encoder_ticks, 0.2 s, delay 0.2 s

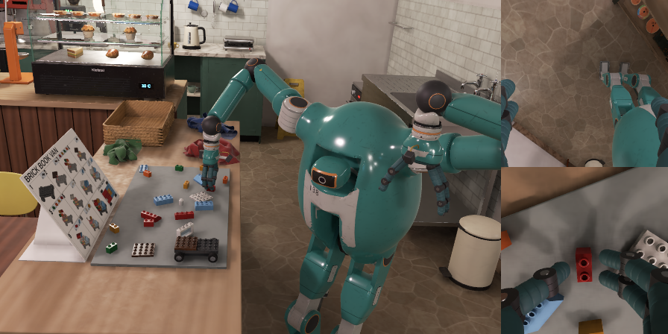R joints 90 133 -120 130 87 -55 -18, 168 -506 39, 0 1 -100, 87 49 1, 27, tips 0 -23 145, 12 22 146, -12 22 146. L joints 106 101 -61 124 -54 106 -37, 286 319 340, 0 0 -100, 0 -100 0, 126, tips 0 75 145, 12 -74 147, -12 -74 147. Torso joints 482. Base. Camera 1262 703 807, -68 -62 -39, -69 72 5
3077,3565,681,3530,3037,1422,1840,27,0,-23,145,12,22,146,-12,22,146,3258,3202,1355,3456,1428,3259,1631,126,0,75,145,12,-74,147,-12,-74,147,482,0,0,2048

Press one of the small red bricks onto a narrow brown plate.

3074,3559,673,3528,3031,1433,1845,21,0,-18,145,12,18,146,-12,18,146,3258,3202,1355,3456,1428,3259,1631,126,0,75,145,12,-74,147,-12,-74,147,482,0,0,2048
